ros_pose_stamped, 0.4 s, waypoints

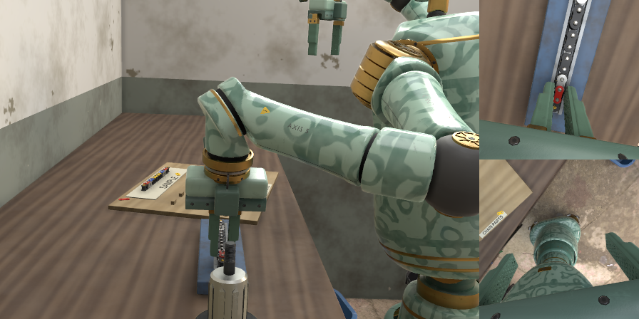R 394 -118 1172, 0 0 -100, 0 -100 0, 110. L 211 509 897, 12 -14 -98, -77 -64 -1, 14. Camera -229 1091 1205, 57 -79 -23, -81 -59 5
right_pose: {position: {x: 0.3941, y: -0.1180, z: 1.1715}, orientation: {x: 1.000, y: 0.000, z: -0.001, w: 0.000}}
right_gripper: {position: 0.1100}
left_pose: {position: {x: 0.2106, y: 0.5095, z: 0.8975}, orientation: {x: 0.901, y: -0.425, z: 0.083, w: 0.036}}
left_gripper: {position: 0.0138}

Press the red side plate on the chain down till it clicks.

right_pose: {position: {x: 0.3943, y: -0.1180, z: 1.1715}, orientation: {x: 1.000, y: 0.000, z: -0.001, w: 0.000}}
left_pose: {position: {x: 0.2105, y: 0.5100, z: 0.9010}, orientation: {x: 0.904, y: -0.427, z: 0.008, w: 0.003}}
